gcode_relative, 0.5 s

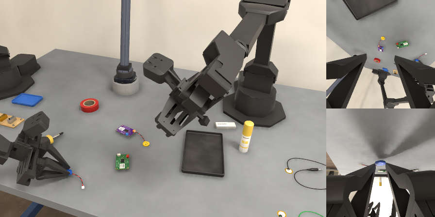R 455 -31 875, -30 71 -64, -91 -40 -2, 19. L 389 217 1017, -49 -43 -76, 84 -45 -30, 52. Camera 906 278 1392, -82 -12 -56, -15 99 1

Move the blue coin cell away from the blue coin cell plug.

T1 G91 G1 X2.5 Y-0.9 Z-3.7 A-1.3 B-0.9 C-0.2 S15.5
T2 G91 G1 X0.0 Y0.0 Z0.0 A0.0 B0.0 C0.0 S52.2
